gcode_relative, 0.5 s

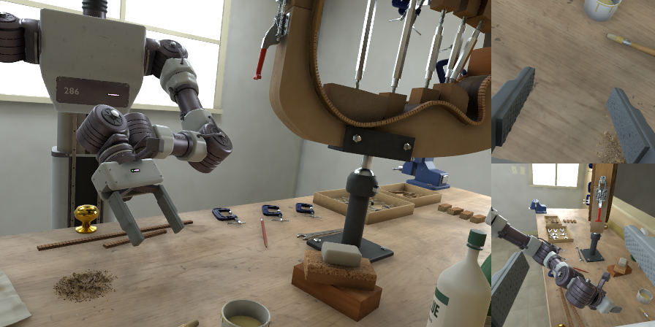R 435 -188 477, 6 100 -7, 94 -3 34, 104. L 644 69 73, 68 35 -64, 47 -88 2, 78. Camera 1219 -80 326, -87 45 -20, 43 89 12

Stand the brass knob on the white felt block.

T2 G91 G1 X-84.6 Y-86.5 Z-3.1 A0.6 B-1.0 C-20.3 S77.6
